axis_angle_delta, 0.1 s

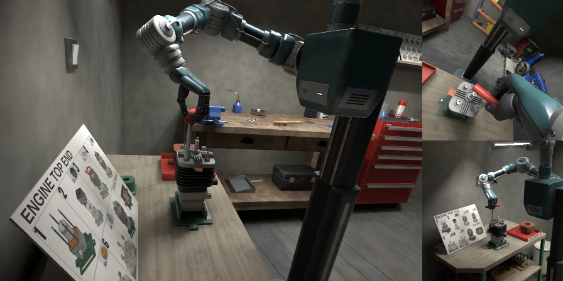R 460 13 1116, 0 -1 -100, -99 17 -1, 2, tips 16 34 124, 21 51 125, 4 50 124, -13 48 122, -28 53 110. Base. Camera 573 645 1265, -26 -92 -30, -97 23 12

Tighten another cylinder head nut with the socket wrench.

position: 0.0 0.1 0.0; rotation: 0.02 0.01 -1.00 25.0; gripper: 0.0; thumb: 0.3 3.4 -1.6; index: -0.2 -1.9 -0.9; middle: 0.0 -0.2 -0.1; ring: 0.1 -0.4 -0.2; little: 0.4 -0.6 -0.2
base: 0.0 0.0 0.0
